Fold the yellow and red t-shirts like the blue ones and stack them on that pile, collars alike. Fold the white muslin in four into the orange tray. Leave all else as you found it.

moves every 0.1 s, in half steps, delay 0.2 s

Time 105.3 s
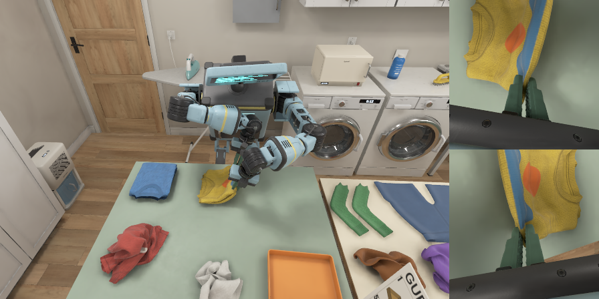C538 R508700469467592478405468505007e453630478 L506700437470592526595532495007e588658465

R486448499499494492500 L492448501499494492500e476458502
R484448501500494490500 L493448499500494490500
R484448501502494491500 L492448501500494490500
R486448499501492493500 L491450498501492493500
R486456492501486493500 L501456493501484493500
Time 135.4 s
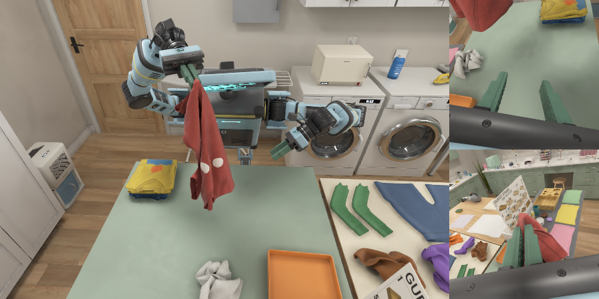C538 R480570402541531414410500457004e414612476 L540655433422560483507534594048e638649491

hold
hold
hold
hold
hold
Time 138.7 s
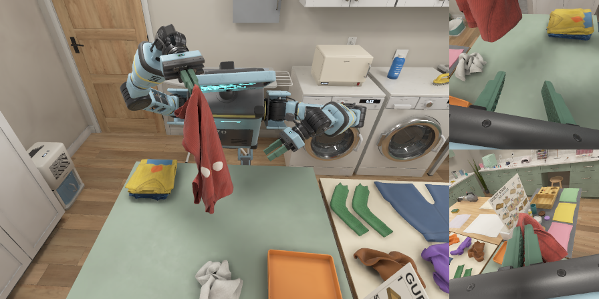C538 R480574401539532413409500459004e413613475 L534654432418552477492530595054e638649491

R496524495503506500500 L462490493508478519500
R496524495 L464490495508480519500
R496522495502504501500 L464490495508480519500e492484491
R496522495502506501500 L464490495508480519500e491474493
R496524495502508501500 L461488492504482521500e485476486
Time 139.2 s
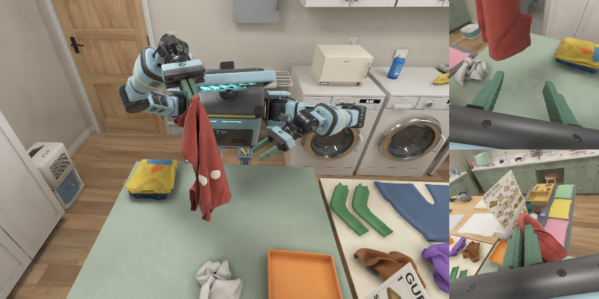C538 R479581400535534412407500463004e411615474 L524652431416540465470519593058e636648489

R493526492502508501500 L459486491499484524500
R495524491503508500500 L460486489497486523500
R496522492503508500500 L462486491497486520500
R496524495502508501500 L460486489495486519500e473530454
R495526494500508500500 L457484487496484522500
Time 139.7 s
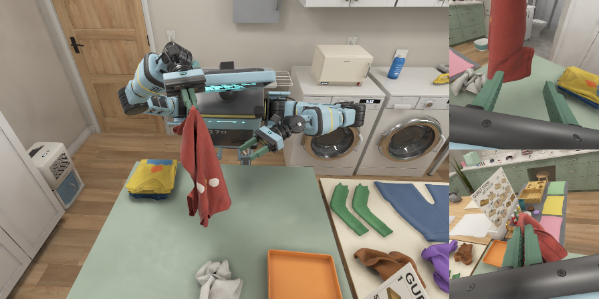C538 R477587398528536411404500471004e410617473 L514648428416524452453510588058e632643484

R493528492502510501500 L455482486495482526500
R492530491502510501500 L453482486494482528500
R495524494502510501500e499500502 L460482487494484524500
R497514498 L478488493496492515500
hold
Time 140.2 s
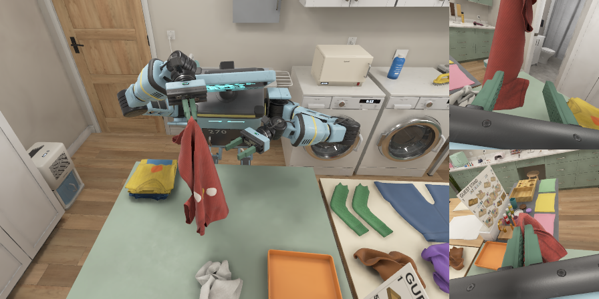C538 R476594396520537409402500479004e409619472 L502644425421504439439502579058e622655469

R502498501
hold
hold
hold
L500500500
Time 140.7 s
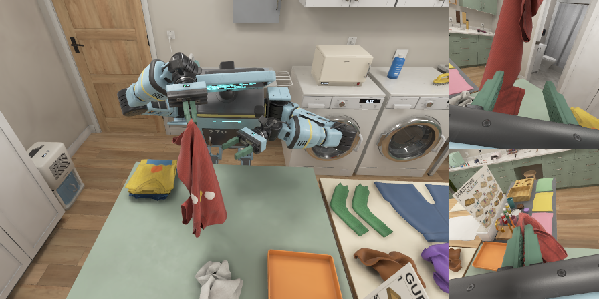C538 R476595396518537409402500481004e409619473 L500643424422500437437500578058e619658466

hold
hold
hold
hold
hold
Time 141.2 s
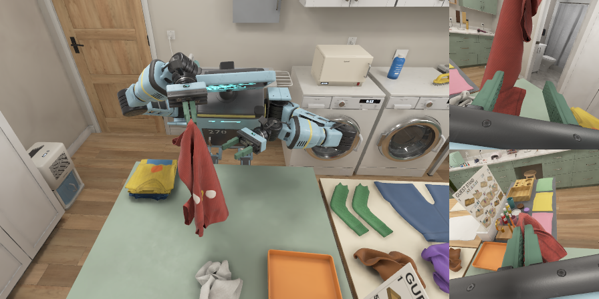C538 R476595396518537409402500481004e409619473 L500643424422500437437500578058e619658466

hold
hold
hold
hold
hold
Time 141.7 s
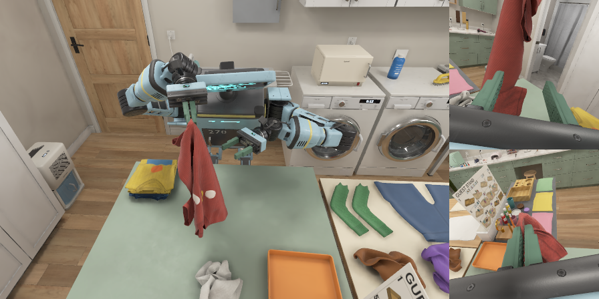C538 R476595396518537409402500481004e409619473 L500643424422500437437500578058e619658466

hold
hold
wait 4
L485488491500494500495
L470474480500490500488
L461468475500490500500e450472466
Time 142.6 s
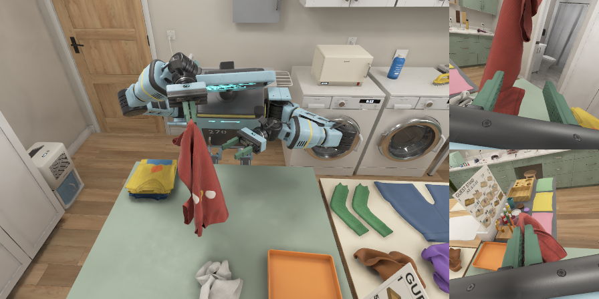C538 R476595396518537409402500481004e409619473 L500643424422500437437500578058e619658466

L463470476500490500494e452470470
L464470477500490500500
L464472475500490500497
L463476469
L461486465500498500497
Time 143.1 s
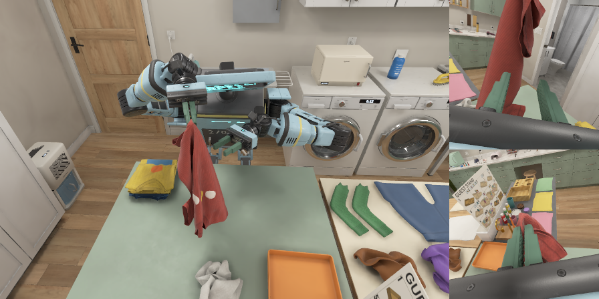C538 R476596396518537409402500481004e409619473 L491636418428500430430500572040e607652457

L461490462
L463492463
L477494477e478490493
hold
hold
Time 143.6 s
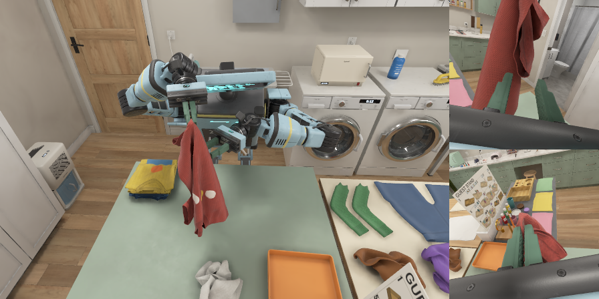C538 R476595396518537409402500481004e409619473 L481631408430500429429500570034e595650452

hold
hold
hold
hold
hold
hold
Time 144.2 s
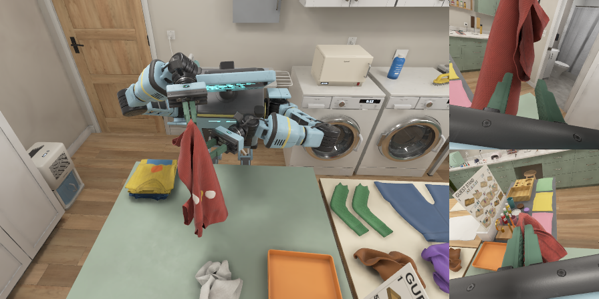C538 R476595396518537409402500481004e409619473 L480631407430500429429500570034e594649452

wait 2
L490502490500500500497
L479502478500500500496
L472504474
L476502476
L485500486
L495500496
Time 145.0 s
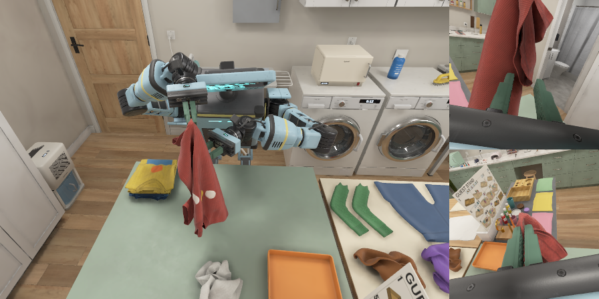C538 R476595396518537409402500481004e409619473 L476632404430500429429500570030e590649450

hold
L502500501500500500470
hold
hold
hold
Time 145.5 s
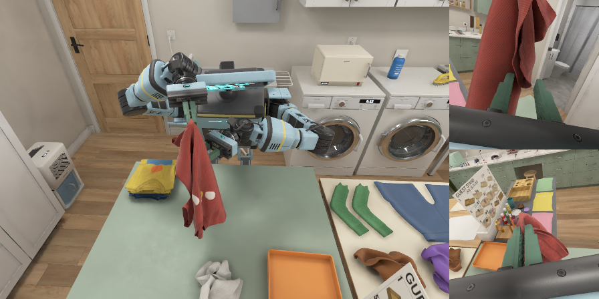C538 R476595396518537409402500481004e409619473 L475632402430500429429500570026e588650450

hold
hold
hold
hold
L525488504
